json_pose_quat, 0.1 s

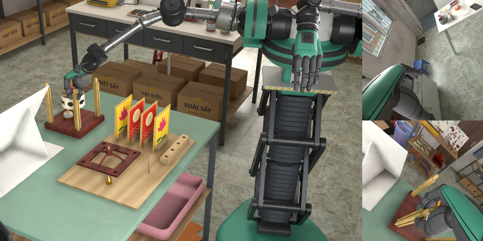R 152 -873 185, -1 -1 -100, -31 -95 1, 13, tips 16 31 124, 24 60 126, 6 59 125, -10 43 56, -22 42 51. L 488 -92 483, 0 0 -100, -100 0 0, 96, tips 15 12 123, 21 -106 124, 4 -106 125, -13 -107 122, -28 -104 102. Base. Camera 1775 -304 1056, -86 -8 -50, -11 99 3
{"right": {"position": [0.152, -0.873, 0.185], "rotation": [0.004, 0.988, -0.156, -0.004], "gripper": 0.013, "thumb": [0.016, 0.031, 0.124], "index": [0.024, 0.060, 0.126], "middle": [0.006, 0.059, 0.125], "ring": [-0.010, 0.043, 0.056], "little": [-0.022, 0.042, 0.051]}, "left": {"position": [0.488, -0.092, 0.483], "rotation": [0.002, 0.707, -0.707, -0.001], "gripper": 0.096, "thumb": [0.015, 0.012, 0.123], "index": [0.021, -0.106, 0.124], "middle": [0.004, -0.106, 0.125], "ring": [-0.013, -0.107, 0.122], "little": [-0.028, -0.104, 0.102]}, "base": [0.000, 0.000, 0.000]}

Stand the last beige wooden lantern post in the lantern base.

{"right": {"position": [0.152, -0.874, 0.175], "gripper": 0.000, "thumb": [0.017, 0.041, 0.121], "index": [0.023, 0.054, 0.124], "middle": [0.006, 0.056, 0.123], "ring": [-0.011, 0.043, 0.055]}}
